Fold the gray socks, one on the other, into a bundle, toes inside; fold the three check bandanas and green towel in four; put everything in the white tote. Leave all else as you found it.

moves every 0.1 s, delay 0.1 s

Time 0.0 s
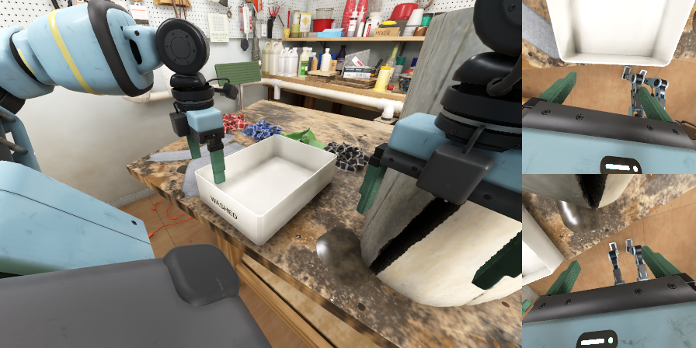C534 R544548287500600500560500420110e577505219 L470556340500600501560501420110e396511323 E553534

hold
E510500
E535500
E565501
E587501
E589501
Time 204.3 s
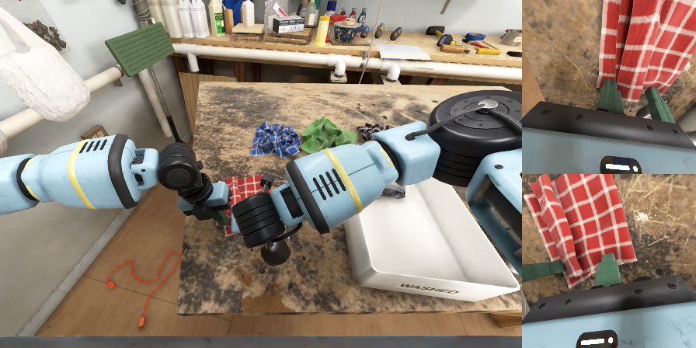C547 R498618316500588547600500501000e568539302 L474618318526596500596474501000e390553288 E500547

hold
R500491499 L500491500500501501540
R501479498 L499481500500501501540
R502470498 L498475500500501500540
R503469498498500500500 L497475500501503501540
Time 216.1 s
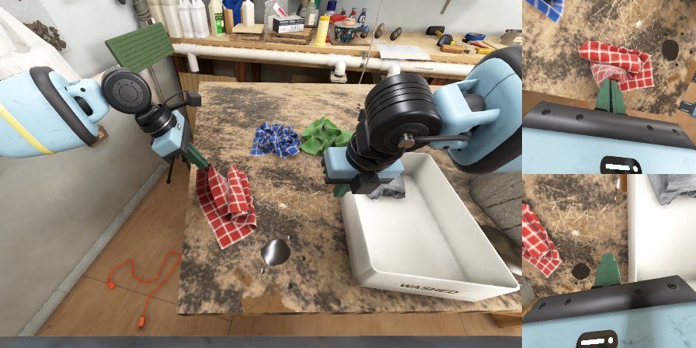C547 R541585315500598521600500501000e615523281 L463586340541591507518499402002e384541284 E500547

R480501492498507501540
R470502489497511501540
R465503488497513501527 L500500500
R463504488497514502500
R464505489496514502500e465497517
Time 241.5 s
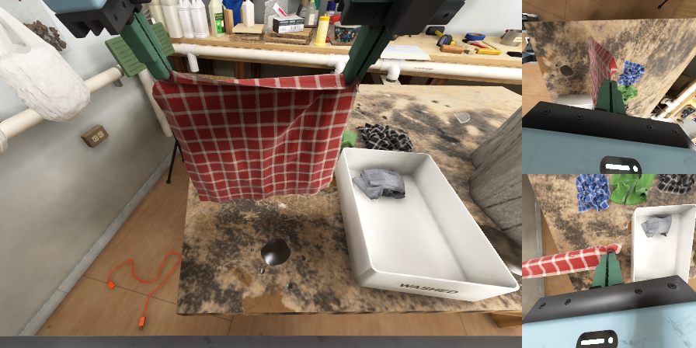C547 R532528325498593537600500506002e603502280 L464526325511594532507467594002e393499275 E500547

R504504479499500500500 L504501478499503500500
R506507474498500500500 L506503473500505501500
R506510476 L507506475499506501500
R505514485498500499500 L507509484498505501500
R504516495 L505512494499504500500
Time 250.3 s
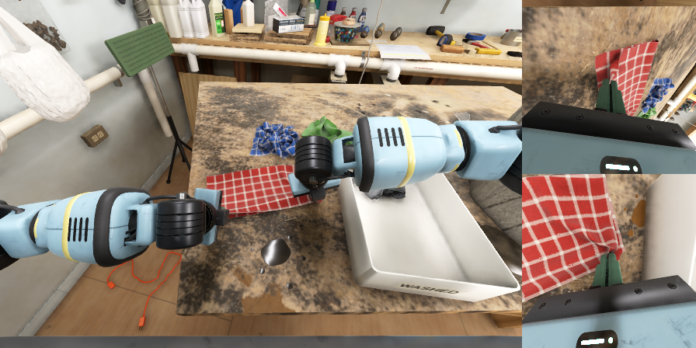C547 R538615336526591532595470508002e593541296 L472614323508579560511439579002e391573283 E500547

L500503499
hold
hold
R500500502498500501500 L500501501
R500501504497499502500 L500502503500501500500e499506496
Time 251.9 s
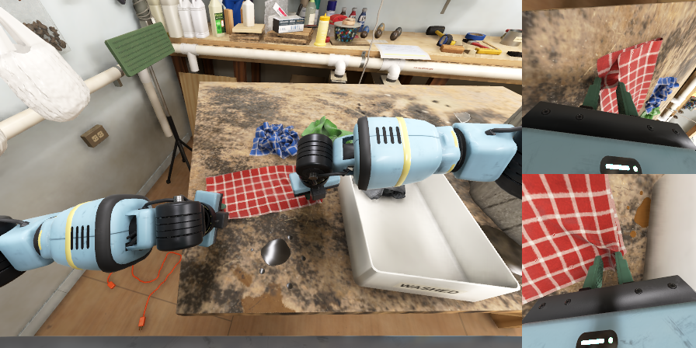C547 R538616337523593527596474511038e595541296 L472615323510580559513440579036e390578280 E500547

R500498500 L500496498e503506497
hold
L500499499
hold
hold
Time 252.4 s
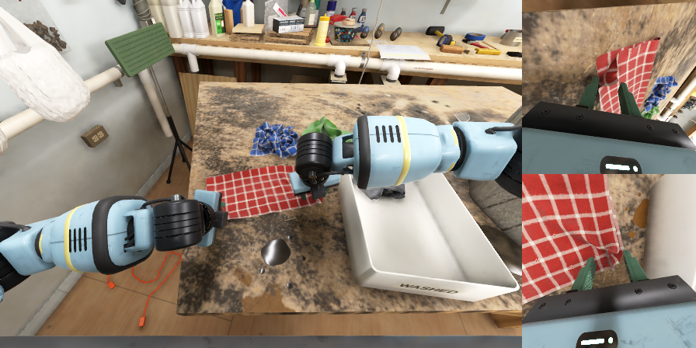C547 R538615337523593527596473511050e594541296 L472613322510580559513440579036e391580279 E500547

hold
R500489499499500501500 L500490494498503502500e501501500
R500476498497500503500 L500480488497506503500e501500501
R500466498496501504500 L499472484497509504500e499492504
R500465497495501504500 L497470483496511505500
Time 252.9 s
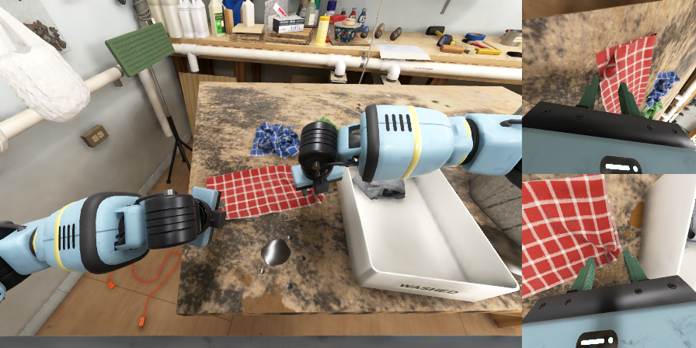C547 R538607337520595524597477511050e597537295 L472606318512582555522443579036e391579279 E500547

R500469498496501504500 L496474488496512506500
R501477499497501503500 L495482495497512507500
R502482500497500503500 L494486499497512508500e494478506
R503483500498499503500 L493487500498512508500e494477505
R505485500498500503500 L493488500498512508500e494482503
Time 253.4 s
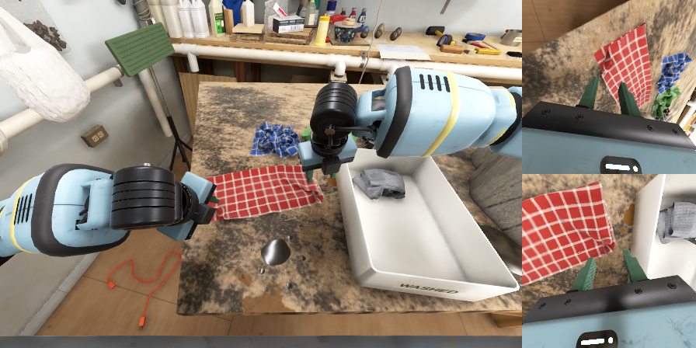C547 R539594336514597518598483512050e600532292 L469596315512587548547452575036e388568282 E500547

R505486500498500502500 L492489500498512508500e496486502
R506486501498500502500 L491489500499512508500e494486500
R509487501498499503500 L490491500499512508500
R510487502499499503500 L490491500498512508500
R511489502499500503500 L489492501498512508500
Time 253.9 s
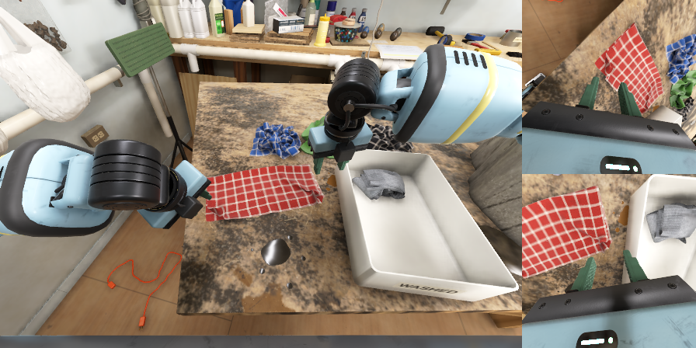C547 R543587337510598515598488513050e604530290 L464591314509590543567462564036e386562283 E500547

R512490502498500503500 L487493501499512507500
R513491502498500503500 L486494501499512507500
R514492502498499502500 L486494502498512508500
R515493503499499502500e509496493 L486495502498512509500
R517494503498500503500 L484496503498512508500
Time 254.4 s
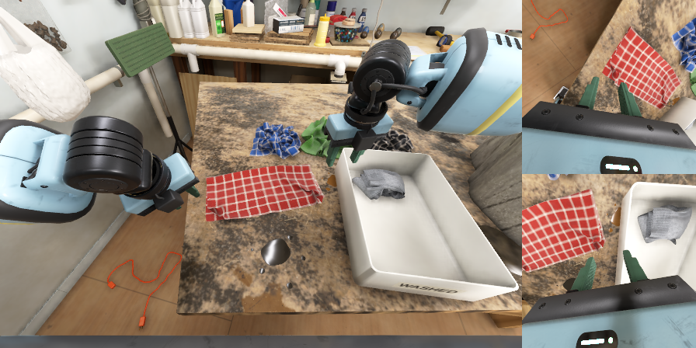C547 R550582338504599512599494514050e610529286 L457587315505592538586476546036e381556280 E500547

R518495503498500503500 L483497503498512508500
R518496504498500503500 L483497503499512508500
R518498504499500502500 L483498503499512508500
R516499504499500502500 L486499503499510506500
R512500502 L489500503499507504500
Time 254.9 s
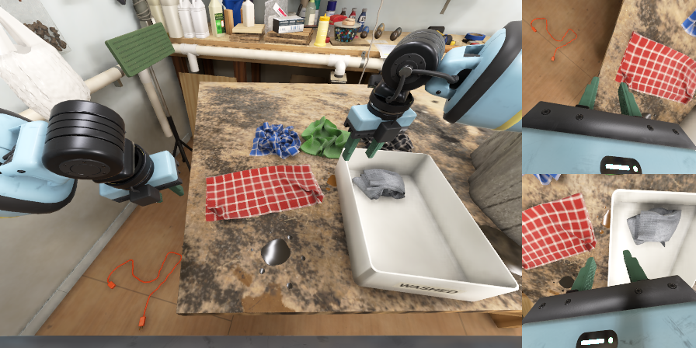C547 R560580340499600509599499514050e616530281 L448586317500594535596490526036e376553276 E500547

R506500501 L494500502
hold
R500499501500500500500 L500500500500500501500
hold
R500500500
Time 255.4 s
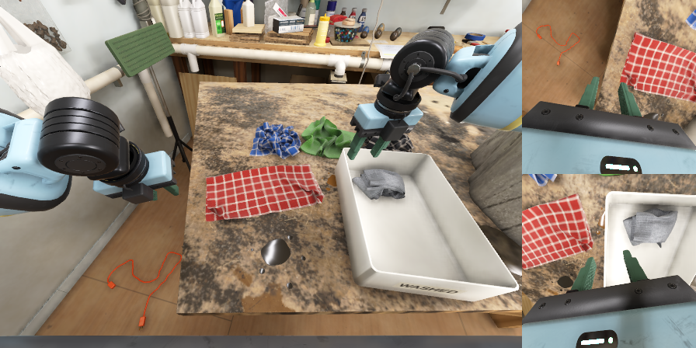C547 R561580340499600509599500514050e617530281 L446586317499594535597493523036e376553276 E500547

L501500501500500500492
L504501504500503500500
L509504507499506500492
L513506510498509501492
L516508512498511502500
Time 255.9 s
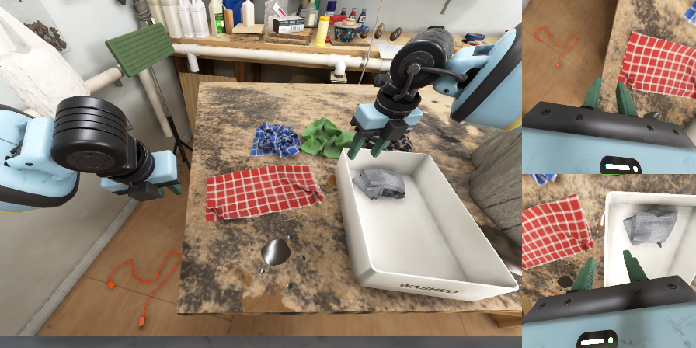C547 R561580340499600509599500514050e617530281 L450587320501594533599494515020e378554278 E500547

L516509512498512502492
L516510512498512501500e511501510
L515510511498512501495
L515510510498512502500
L515511510498512502497
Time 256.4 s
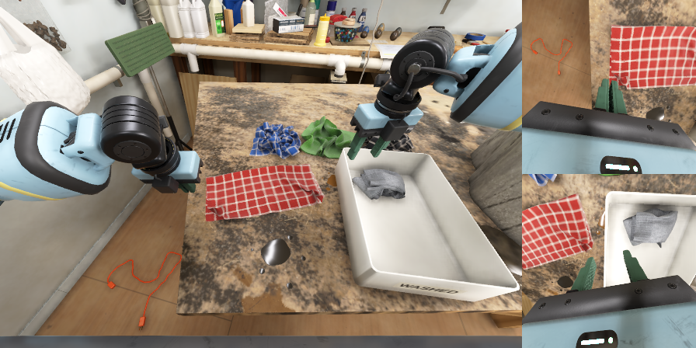C547 R561580340499600509599500514050e617530281 L458592326505596529600497493004e385555284 E500547

L515512510498512501500
L514513508498512501500
L513513507498512501500
L514513507498512501500
L513513506498512502500
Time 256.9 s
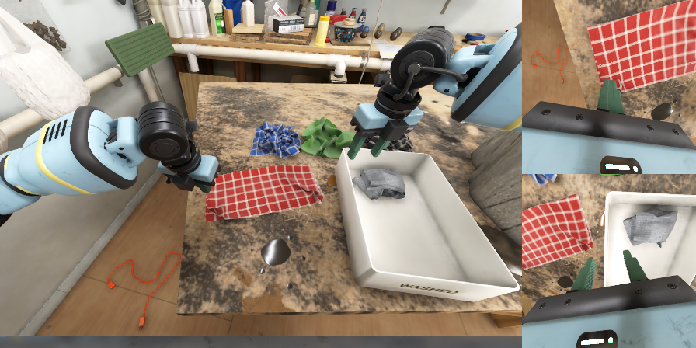C547 R561580340499600509599500514050e617530281 L466599331508597523596499471000e392558288 E500547

L513513505498512502500
L513514505498511501500
L513515505498510501500
L513516505499509501500
L513517504499508501500
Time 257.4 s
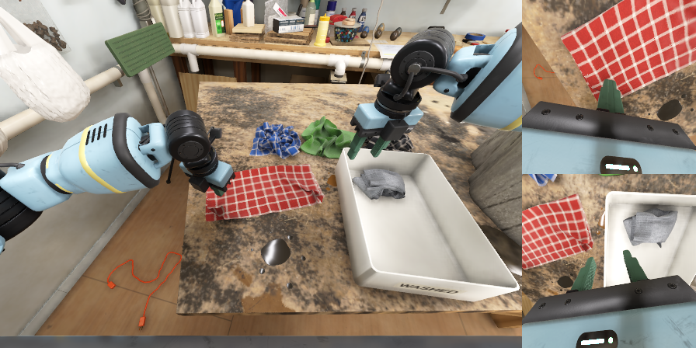C547 R561580340499600509599500514050e617530281 L473607333509598518588500452000e398561291 E500547

L512518503499508501500
L507518501499506500500
L502518498499505500500e501505499
L496513493
L492507489
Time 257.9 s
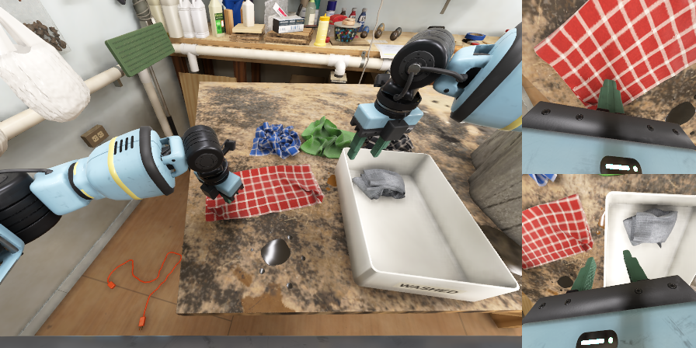C547 R561580340499600509599500514050e617530281 L476616333510598515582500443000e401564292 E500547

L488503485
L486500484
L485499484
L485500484
L485501484
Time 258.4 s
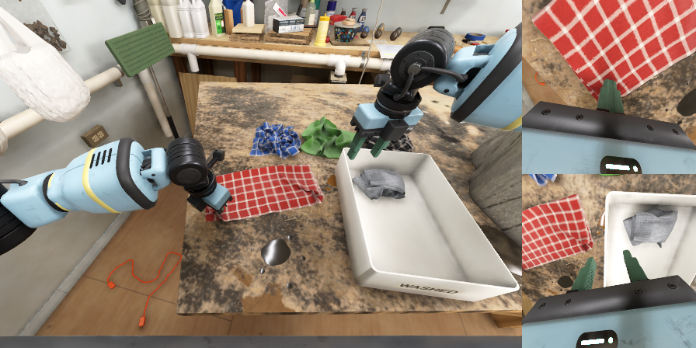C547 R561580340499600509599500514050e617530281 L468617325510598515583500444000e392565287 E500547

L486501485
L487499485
L487497485
L487495488500498500500
L489492492501495499500
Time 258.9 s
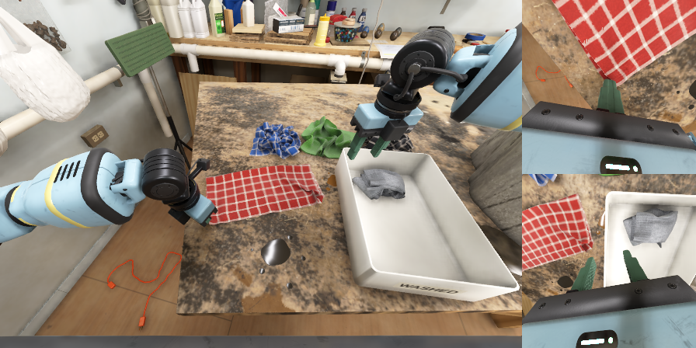C547 R561580340499600509599500514050e617530281 L461616317510598515583500445000e384564281 E500547

L490489495502493499500
L491487496502492499500
L491484497502492499500
L492480498502492499500e490489495
L492477499503492499500e493486497
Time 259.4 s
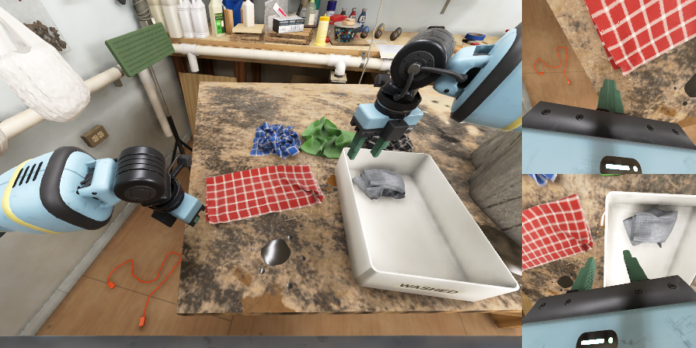C547 R561580340499600509599500514050e617530281 L456608315510597521590500457000e379561277 E500547

L493477500502492499500
L495480500502493499500
L497484500501495499500
L499491500
hold
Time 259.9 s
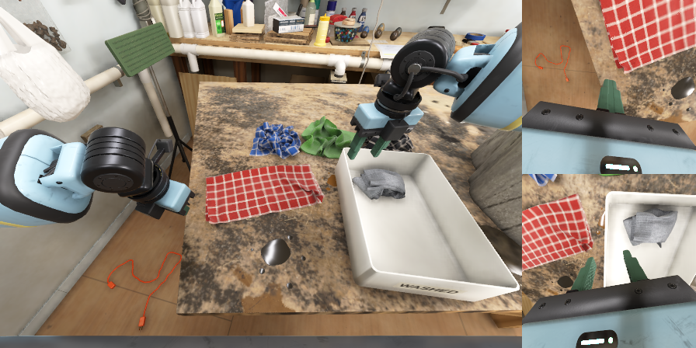C547 R561580340499600509599500514050e617530281 L454598315509596525594500467000e377556276 E500547

hold
hold
B502495500
B505487500
L502500501 B507479500
B508474500
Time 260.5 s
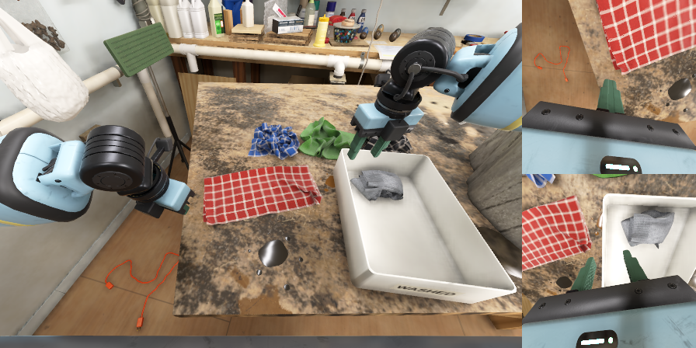C547 R561580340499600509599500514050e617530281 L454598315509596525594499467000e377556276 E500547

B509473500
B508477500
B505485500
hold
hold
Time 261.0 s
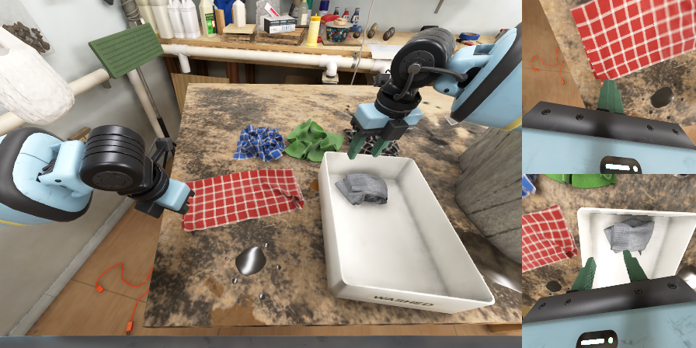C547 R561580340498600509599500515050e616530280 L453598315509597524594500467000e376556276 E500547

hold
hold
hold
hold
hold
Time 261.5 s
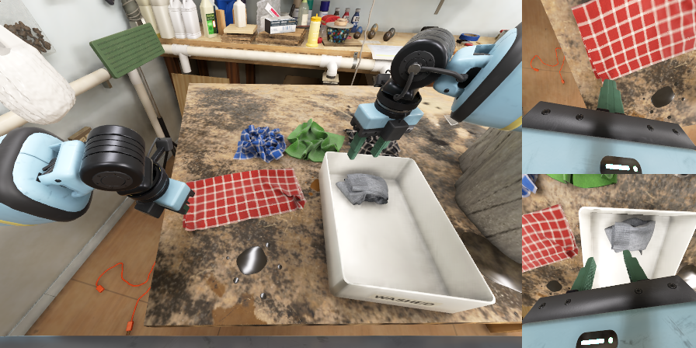C547 R561580340499600509599500514050e617530281 L454598315509597525594500467000e377556276 E500547

R498500501500500500512 L500500500500500500540
R490500505 L504500500501498500540
R479501510 L507500501502496500540
R469502515499499500500 L511501501502494499540
R462503519 L513501502503493499527
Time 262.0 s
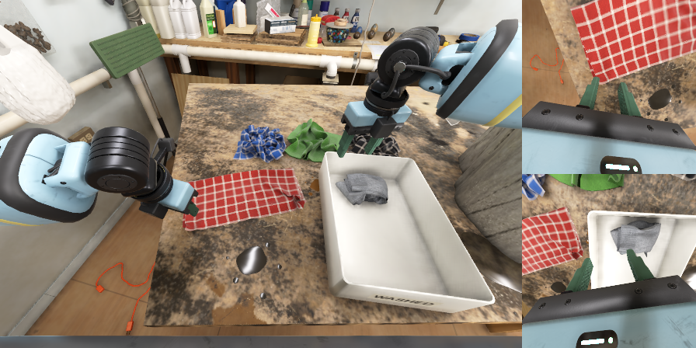C547 R553580344499600508599500515062e610530286 L457598315508596527596500472049e379557279 E500547

R460504519500499500500 L515502502503492500500
R460505517500499500500 L515502502503492500500
R461506515500499500500 L516502502503492499500
R461507514500499500500 L516502503503493499500
R462508512500499500500 L517503503503493500500
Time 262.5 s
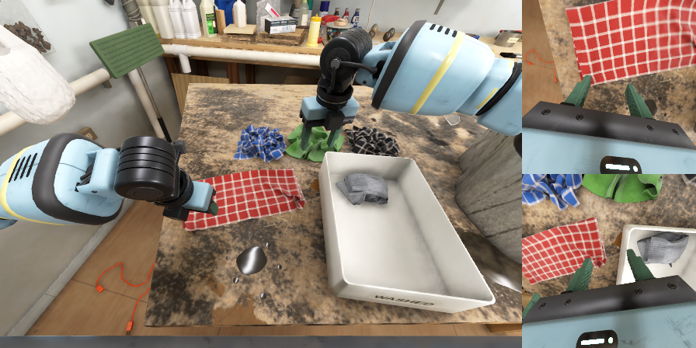C547 R534583352499600507599500516062e594531295 L464599316505594533599500485062e386559284 E500547

R462508510500499500500e462500511 L518503503503492500500
R462509508500499500500 L519503503503492499500
R461510506500499500500 L518503504503492500500
R460514505 L520504505503492500500
R458516505 L523505507503492500500e527503513
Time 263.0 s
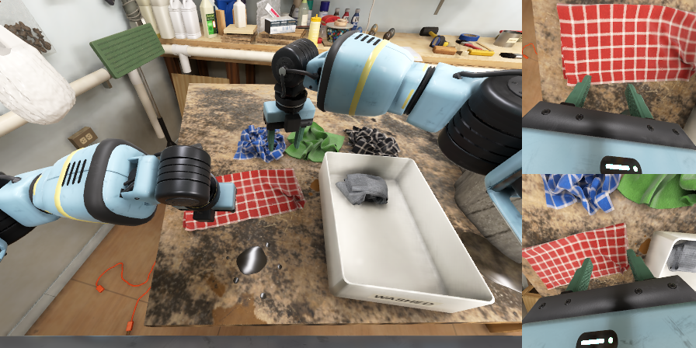C547 R511589357499600507598500518062e569534302 L475601318499592539600500501062e400563292 E500547

R458519504500499500500 L523506508503492500500e528502512
R460522503 L522506509504492500500
R464525503501499500500 L521507510504492500500
R469527503 L519510511503492500500
R476530502 L515513511502494500500
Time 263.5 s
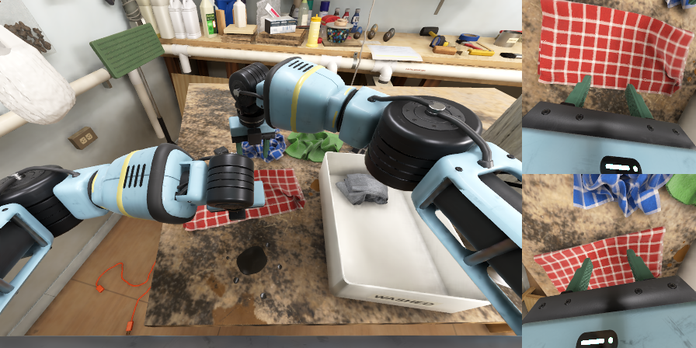C547 R490601359499600507598500520062e545542301 L487605324493590544599500516062e415565297 E500547

R483532500 L511516510501496500500
R490529499 L507516508
R494523499 L505513506
R498513499 L502508503
R499504500
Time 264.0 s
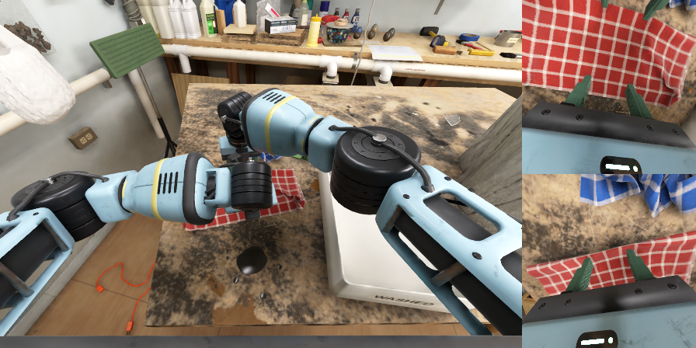C547 R485614359499600507598500520062e537550298 L491612327491589544598500520062e419569297 E500547

hold
L500500500
R500501500
R500504500500499500500 L500504501
R500508499 L499508501
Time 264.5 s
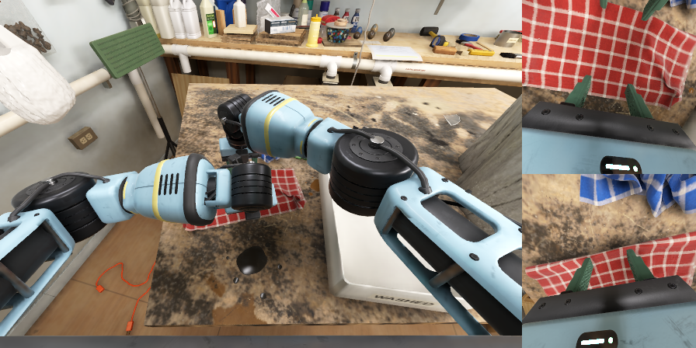C547 R485615359499600507598500520062e537550298 L490613328491589544598500520062e419569297 E500547

R499510499 L498510502
R499510500 L499509502501500500500
R499506500
L500502500
hold
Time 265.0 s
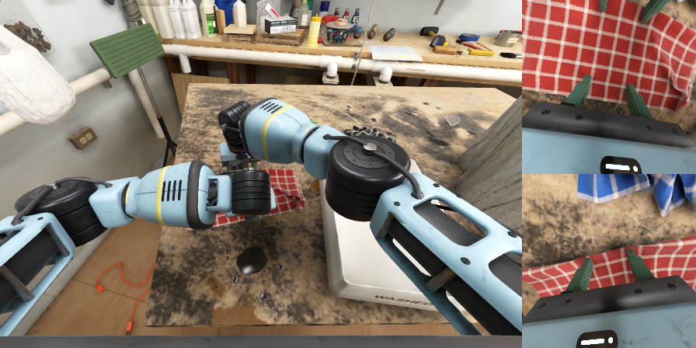C547 R484619359499600507598500520062e536552298 L490617328491589545598500520062e419571296 E500547

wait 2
L500503499e501497501
L500505499499500501500e501499501
L500506500e501501500
L500505500
L500500500500500500500
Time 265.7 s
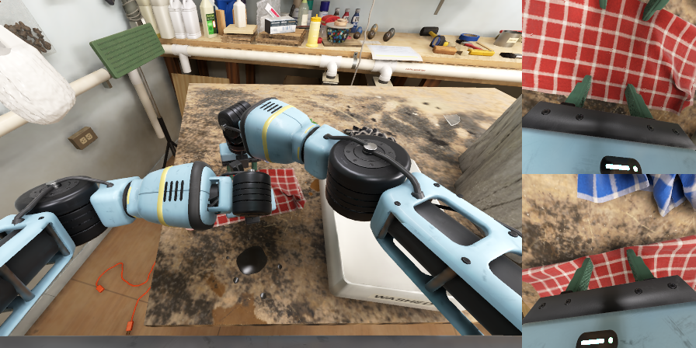C547 R485619359499600507598500520062e536552298 L490618328490589545598500520062e419571296 E500547

hold
hold
hold
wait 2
R500501500
R500504500
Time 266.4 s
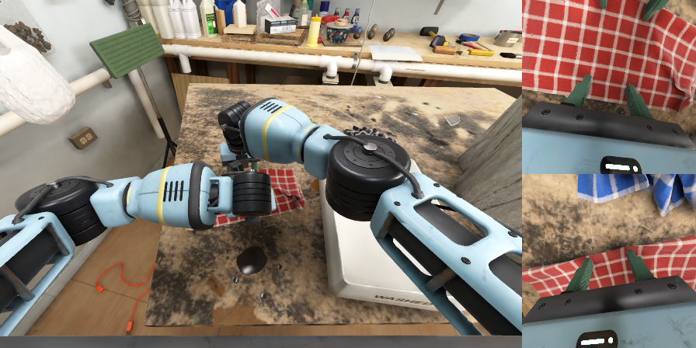C547 R484619359499600507598500520062e536552298 L490618328490589545598501520062e419571296 E500547

R500506501
R500506501
R500505500
R500500500
hold
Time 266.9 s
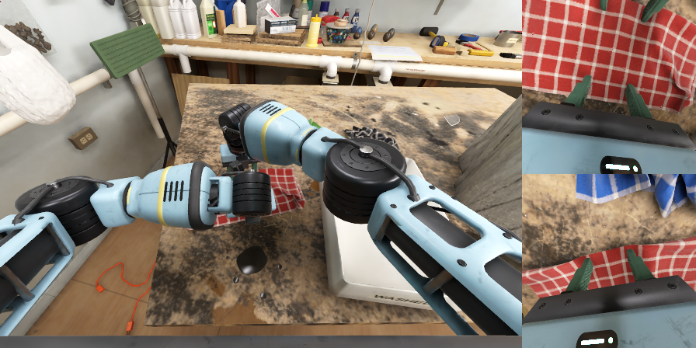C547 R484620359499600507598500520062e535553297 L490618328490589545598501520062e419571296 E500547

hold
hold
hold
hold
R500501499500500500492 L500501500500500500492
R500503499 L500502501
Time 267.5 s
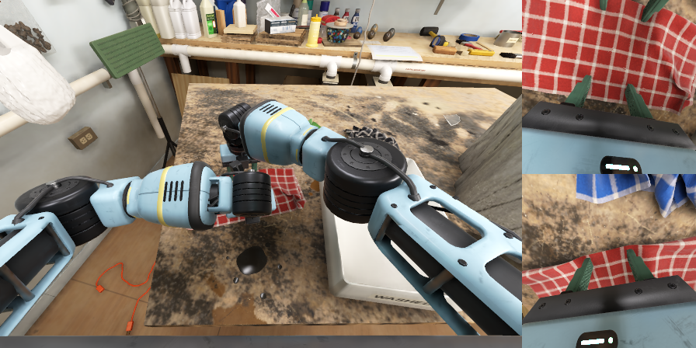C547 R484620359499600507598500520061e535553297 L490618328490589545598500520054e419571296 E500547

R500504499500500500492 L500504501500500500492
R500504500500500500492 L499505501
R501505500 L499505500499500500492
R501505500499500500492
L500505501499500500492
